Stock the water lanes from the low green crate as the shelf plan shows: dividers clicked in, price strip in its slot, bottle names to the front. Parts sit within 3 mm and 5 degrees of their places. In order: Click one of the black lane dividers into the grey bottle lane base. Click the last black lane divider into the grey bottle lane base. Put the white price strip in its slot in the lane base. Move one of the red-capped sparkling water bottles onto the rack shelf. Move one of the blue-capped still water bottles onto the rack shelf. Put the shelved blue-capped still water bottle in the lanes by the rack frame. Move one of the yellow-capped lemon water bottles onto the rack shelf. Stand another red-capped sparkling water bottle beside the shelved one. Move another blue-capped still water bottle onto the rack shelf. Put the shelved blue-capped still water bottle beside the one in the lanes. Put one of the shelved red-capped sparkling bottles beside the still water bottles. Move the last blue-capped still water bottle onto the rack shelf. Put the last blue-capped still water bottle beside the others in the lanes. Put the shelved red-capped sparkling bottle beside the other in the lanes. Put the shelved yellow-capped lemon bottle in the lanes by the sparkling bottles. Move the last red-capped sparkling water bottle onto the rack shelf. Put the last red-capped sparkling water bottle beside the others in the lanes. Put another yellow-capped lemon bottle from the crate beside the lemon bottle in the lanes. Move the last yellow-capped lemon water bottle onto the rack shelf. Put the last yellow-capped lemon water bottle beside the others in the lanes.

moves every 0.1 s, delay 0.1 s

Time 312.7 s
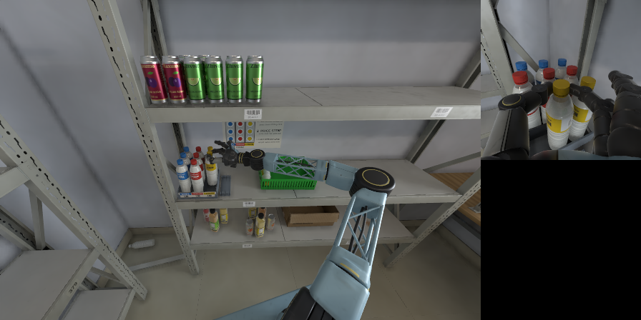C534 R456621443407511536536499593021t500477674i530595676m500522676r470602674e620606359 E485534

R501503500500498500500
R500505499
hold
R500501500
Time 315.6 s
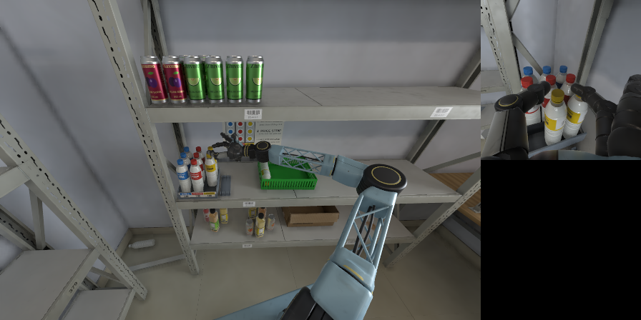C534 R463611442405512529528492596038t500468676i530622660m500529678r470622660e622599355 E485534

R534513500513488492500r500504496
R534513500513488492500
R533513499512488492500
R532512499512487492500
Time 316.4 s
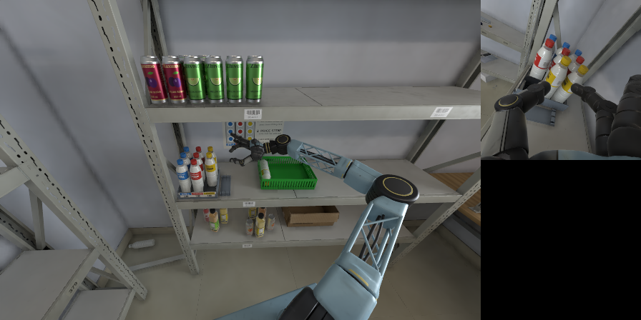C534 R490621440404528505491455589038t500469676i530622659m500529678r470622659e630607349 E485534

R529511500512488492500
R529511500513488492500
R529511499513488492500
R528511499512488491500
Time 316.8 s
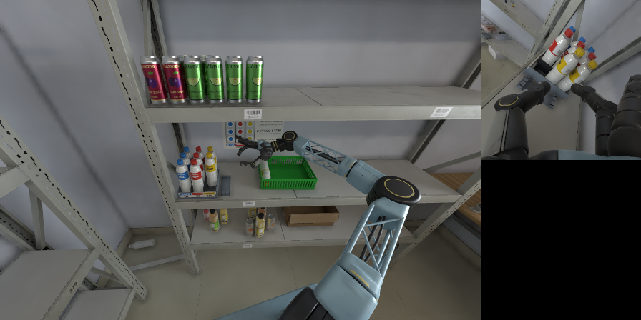C534 R502626440408538495472442576038t500469676i530622659m500529678r470622659e631608348 E485534

R528511499513488491500
R529511499513488491500
R529511499513487492500
R529511499512488492500
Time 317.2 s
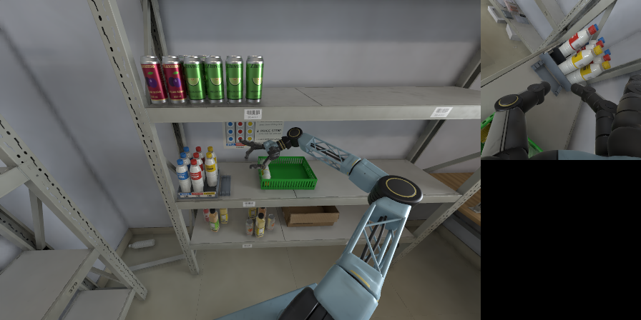C534 R515630439414550489454434559038t500469676i530622659m500529678r470622659e631606347 E485534

R529512499512488491500
R531512498513488491500e501497498
R531512498513488491500e503499496
R531512499512488492500
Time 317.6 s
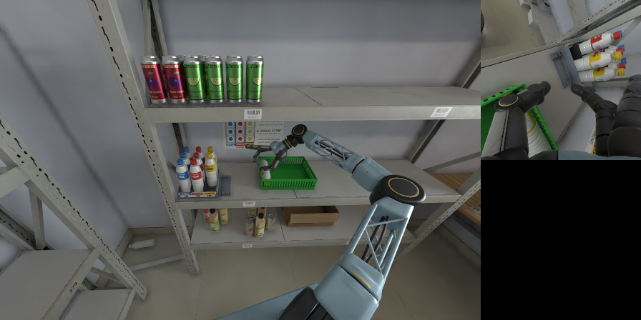C534 R528635438423562485438431537038t500469676i530622659m500529678r470622659e632605346 E485534

R532512499512488492500
R532513498513488491500
R533513497513489491500
R532511498512489492500e507497490
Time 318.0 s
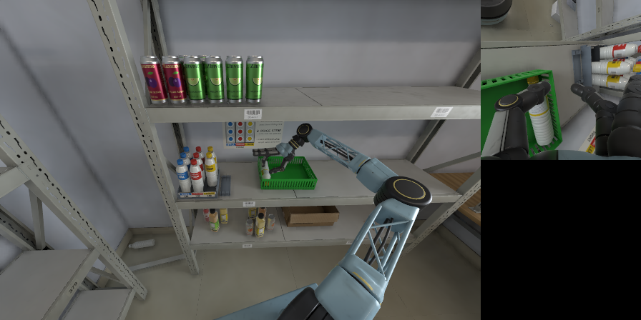C534 R541641438433573485426434513038t500469676i530622659m500529678r470622659e634604343 E485534

R521508499507493495500e504500495
R508503500503497497500e501500499
Re499499501
hold
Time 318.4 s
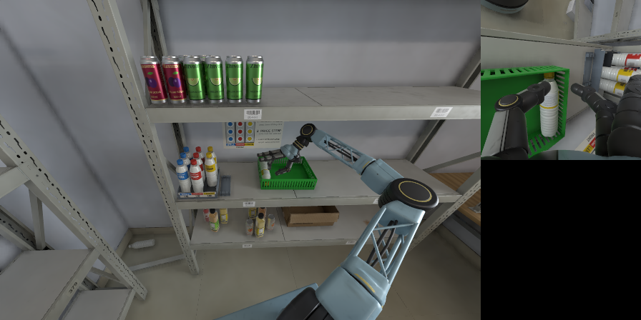C534 R549644437439578487421438501038t500469676i530622659m500529678r470622659e636604341 E485534

R499503500
R498514499
R497526499500499500500
R498533499
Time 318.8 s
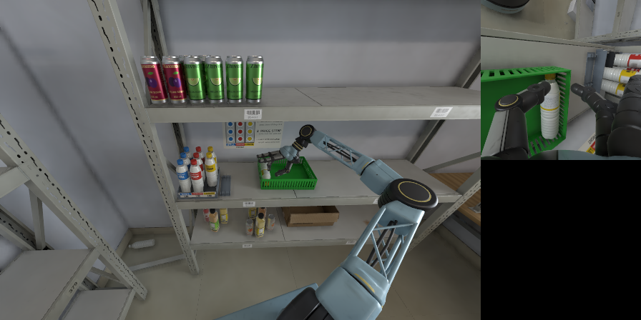C534 R548647437439578487421439501038t500469676i530622659m500529678r470622659e636605341 E485534

R497533499
R495527498500499500500e502516502
R492521499
R490516500
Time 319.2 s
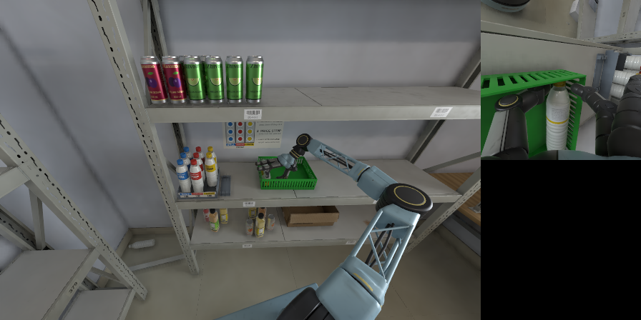C534 R546659437439578486421438500038t500469676i530622659m500529678r470622659e637611342 E485534

R490513500
R490513500
R491513500
R494508499
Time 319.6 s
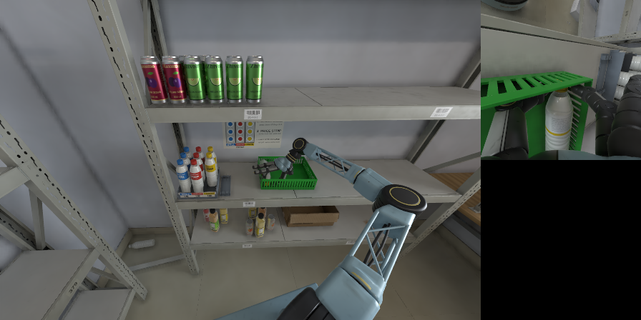C534 R542665437439578486421439500037t500469676i530622659m500529678r470622659e636614343 E485534

R497503499
Rm500501501
R498501500t500502500m500500501r500503497
Rt500506500m500496501
Rt500509500m500493500
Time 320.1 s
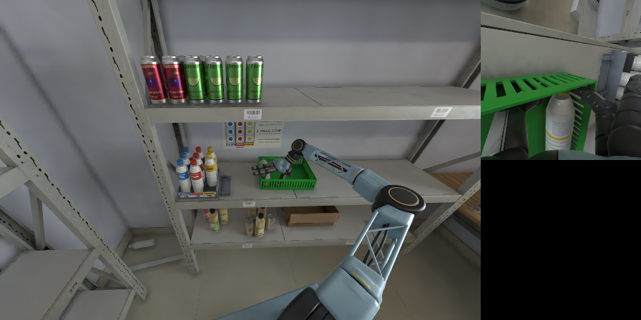C534 R541667437439578486421438500035t500469676i530622659m500528678r470622660e636615344 E485534

Rt500511500m500501500
Rt500509496i500501499m500484494r500502498
R500500500t500518491i500497502m500468485r500498501
R500497500500501500500t500525486i500493505m500454475r500495504
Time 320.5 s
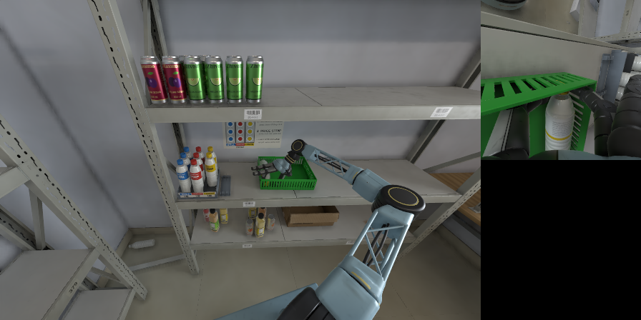C534 R541667437439578486421438500026t500476676i530622659m500526679r470621660e636615344 E485534

R501486499500505500500t500526487i500492506m500457477r500493505
R502474498499510500500t500528487i500494504m500457477r500495504e507485487
R502467497500514502500i500498502r500496502e512485480
R503467498501516505500r500499501
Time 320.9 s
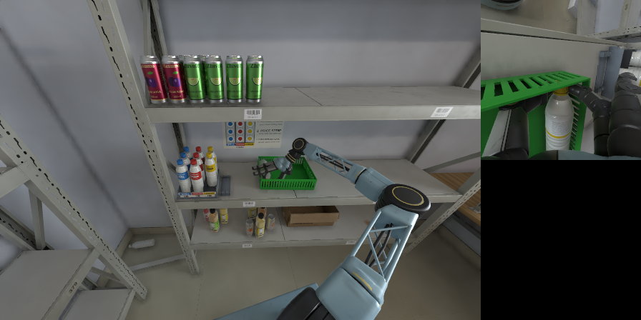C534 R541662437438578490421439506022t500476675i530609670m500522677r470610669e637611341 E485534

R505469498502517507500i500502499
R505472498501517508500r500496503
R504473500499517508500r500498501
R503474504497517508500
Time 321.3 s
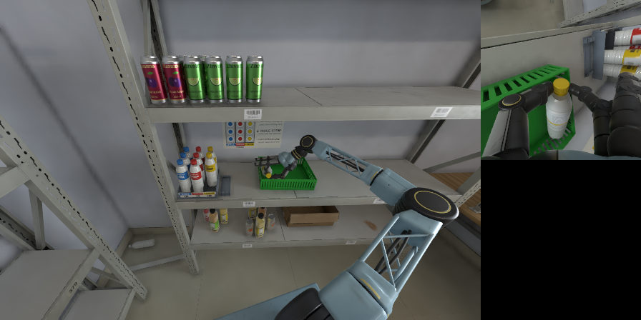C534 R542650436432573506430433522022t500476675i530609670m500522677r470608670e644606330 E485534

R503475507492513508500e504498492
R504477509488509509500e499505504
R504479511486507510500e496505509
R503479510486507510500
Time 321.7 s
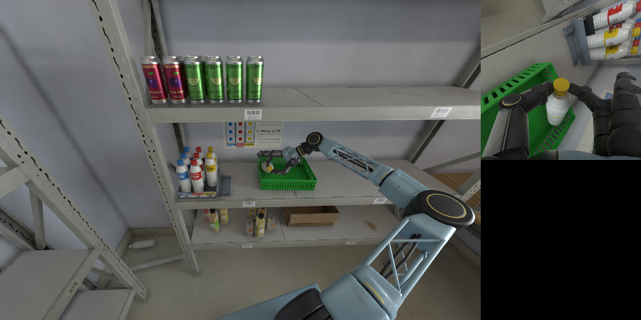C534 R544640439426566512443429542022t500476675i530607671m500522677r470603673e645604327 E485534

R503479510485507509500
R503481514485507508500
R502483517485507507500
R502484519485507507500
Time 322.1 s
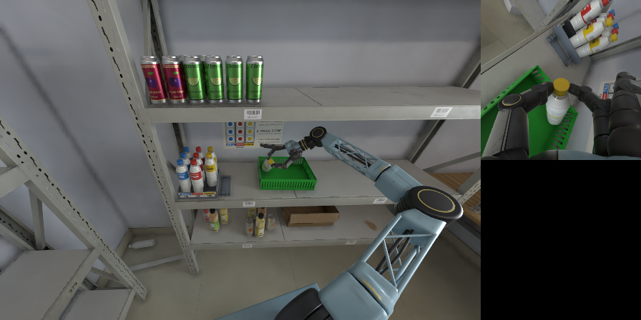C534 R545631443419558506458434563022t500476675i530607671m500522677r470603674e642604332 E485534

R502485522484508506500
R503487525484509505500
R502488528484508504500
R501489531484506504500e475501530
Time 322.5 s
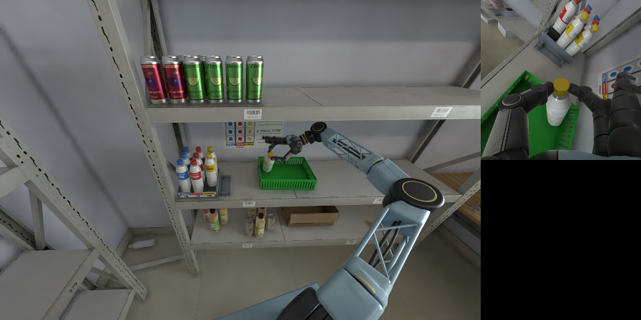C534 R546625452415552503471448581022t500476675i530607671m500522677r470603674e636602340 E485534

R500491534484506503500e470501536
R500493534483506501500e466502537
R501495532484505501500e464502535
R500497532485505501500e462504534
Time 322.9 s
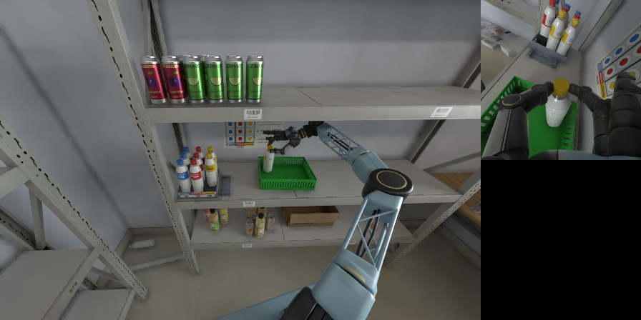C534 R547621465412548498480469593022t500476675i530607671m500522677r470603674e624602354 E485534

R501498529486505500500
R500499526487505500500
R500500522489504500500
R500501519491503499500
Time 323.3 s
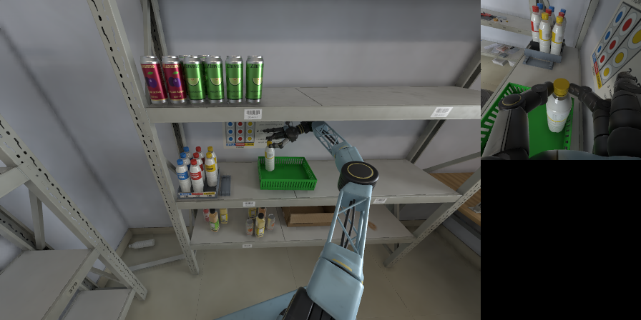C534 R547621477411546493487490599022t500476675i530607671m500522677r470603674e608604367 E485534

R499501511495502499500
hold
hold
R510500501
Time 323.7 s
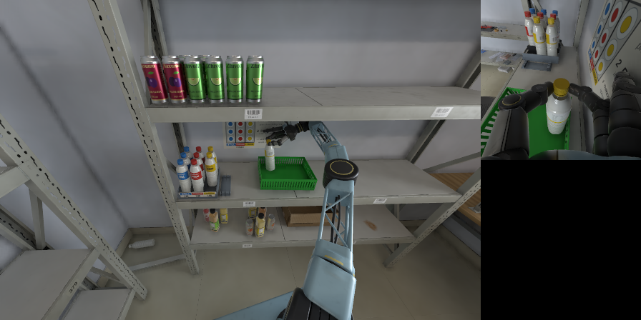C534 R547621483411545492490498600022t500476675i530605672m500522677r470602674e599606374 E485534

R518500500
R522500500
R518500500
R509497500500501500500
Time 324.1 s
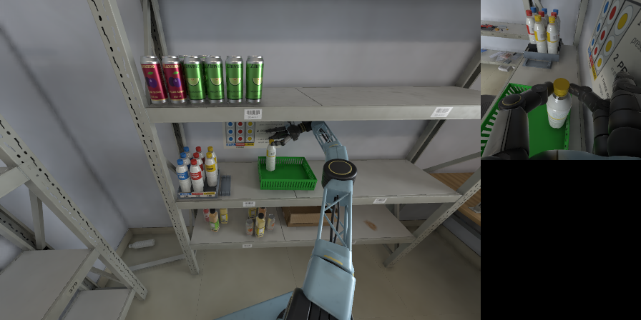C534 R553621482411545492490498600022t500476675i530605672m500522677r470602674e597607375 E485534

R504494499500502501500
R503489499500504501500
R501486499500505502500
R500479499500508503500
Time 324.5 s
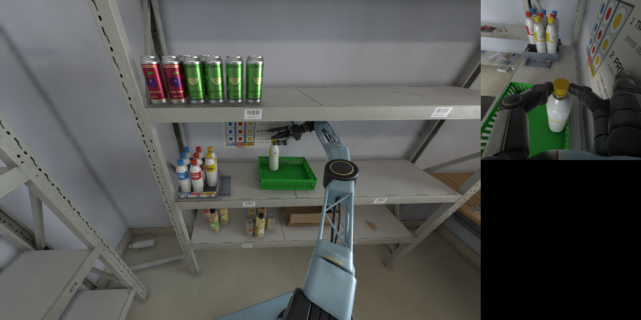C534 R555620482410544494493498600022t500476675i530605672m500522677r470602674e599606373 E485534

R500475498500510504500
R499472496501510505500e535491473
R495473494501508506500e530492475
R491472493500507507500e525491477
